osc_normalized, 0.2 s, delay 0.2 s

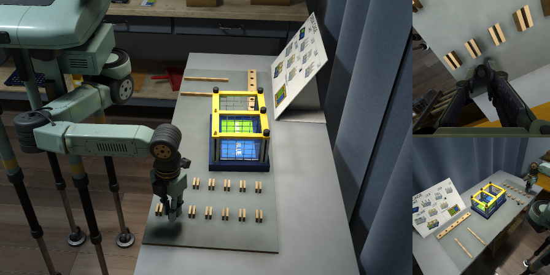R 475 -400 882, 0 0 -100, 87 -50 0, 18. Base. Camera 636 -1171 1767, -6 78 -62, 100 8 0

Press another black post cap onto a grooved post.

[0.019, 0.051, 0.070, 0.000, 0.000, 0.000, 0.87, 0.000, 0.000, 0.000]
